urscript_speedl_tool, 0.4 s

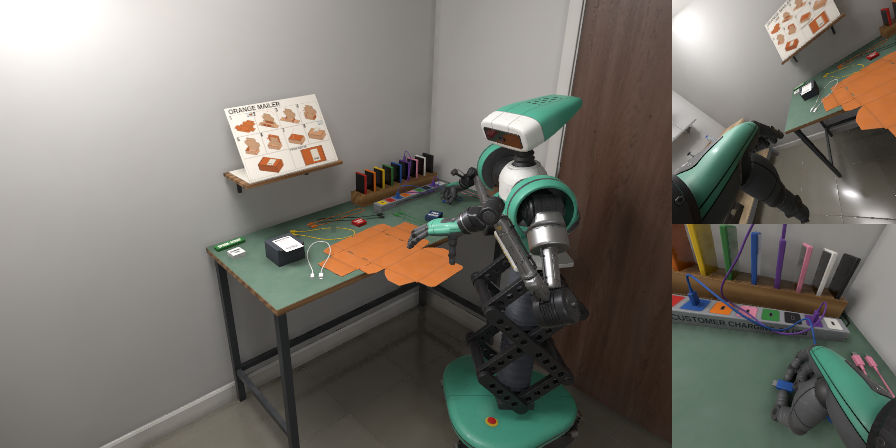R 498 917 2188, -39 91 -13, -30 1 96, 5, tips 18 33 105, 18 62 106, 7 43 72, -10 41 63, -21 39 57. L 245 640 1183, -23 96 15, 82 27 -51, 96, tips 15 12 123, 21 -106 124, 4 -106 125, -13 -107 122, -28 -104 102. Base. Camera 1763, -2 42 91, 100 4 0

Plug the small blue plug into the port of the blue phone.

speedl(in_tool([-0.026, 0.012, -0.016, 0.10, -0.02, -0.24]), a=5) # right
rq_move(225) # right
set_thumb([-0.002, -0.018, 0.007]) # right
set_index([-0.003, 0.013, 0.007]) # right
set_middle([0.000, 0.000, 0.006]) # right
set_ring([-0.001, -0.001, 0.010]) # right
set_little([-0.001, 0.000, 0.006]) # right
speedl(in_tool([0.000, 0.000, 0.000, 0.00, 0.00, 0.00]), a=5) # left
rq_move(0) # left
set_thumb([0.000, 0.000, 0.000]) # left
set_index([0.000, 0.000, 0.000]) # left
set_middle([0.000, 0.000, 0.000]) # left
set_ring([0.000, 0.000, 0.000]) # left
set_little([0.000, 0.000, 0.000]) # left
set_base([0.000, 0.000, 0.000])
